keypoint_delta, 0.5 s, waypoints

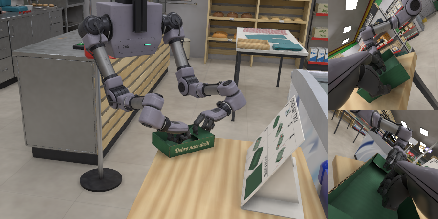R 97 679 1395, 31 94 12, 81 -33 48, 0, tips 21 44 80, 20 37 119, 5 44 75, -11 40 67, -27 37 59. L 181 659 1461, -37 90 -23, 77 43 47, 39, tips 15 -22 124, 23 -76 125, 5 -76 125, -11 -40 66, -27 -38 60. Base. Camera 693, 1 35 94, 100 -3 0

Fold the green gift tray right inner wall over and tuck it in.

R499507502499499501499499501t500499500i500504502m500500500r500500500l500500500 L482501491518499512548530530t500493499i500504500m500504500r500500499l500500499 B500500500
